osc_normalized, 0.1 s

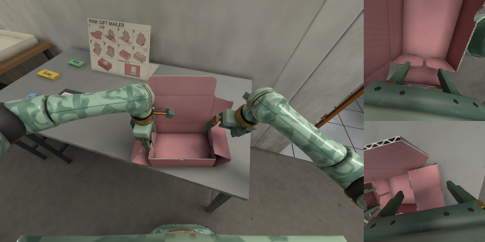R 456 -148 896, 24 33 -91, -1 -94 -34, 110. L 440 122 870, -1 0 -100, -100 8 1, 71. Base. Head 0 52. Camera 143 0 1357, 62 0 -79, 0 -100 0

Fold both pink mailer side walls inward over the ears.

[0.014, 0.005, -0.118, 0.000, 0.000, 0.000, -1.00, 0.000, 0.000, 0.000, 0.000, 0.000, 0.000, -0.30, 0.000, 0.000, 0.000, 0.000, 0.000]
